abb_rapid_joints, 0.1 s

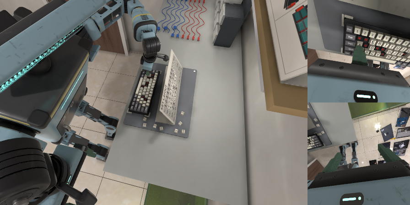R joints 19 136 36 120 141 -85 46, 342 -263 335, 0 0 -100, 0 -100 0, 110. L joints 126 72 -110 130 92 -84 57, 350 323 48, -12 0 -99, 1 -100 0, 0. Torso joints 415. Base. Camera 530 -234 770, -12 46 -88, 97 24 -1
T_ROB_R: MoveAbsJ [19.0,136.2,36.3,119.7,141.2,-85.1,45.8], vmax, fine, tool0;
T_ROB_R: g_MoveTo 110.0;
T_ROB_L: MoveAbsJ [125.7,72.5,-109.9,129.8,91.6,-84.1,56.9], vmax, fine, tool0;
T_ROB_L: g_MoveTo 0.0;
Set_torso [414.5];
Set_base [0.0,0.0,0.0];

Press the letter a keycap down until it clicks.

T_ROB_R: MoveAbsJ [19.2,136.2,36.4,119.6,141.3,-85.3,45.8], vmax, fine, tool0;
T_ROB_L: MoveAbsJ [126.0,72.7,-109.5,130.1,92.0,-84.5,57.3], vmax, fine, tool0;
T_ROB_L: g_MoveTo 0.5;
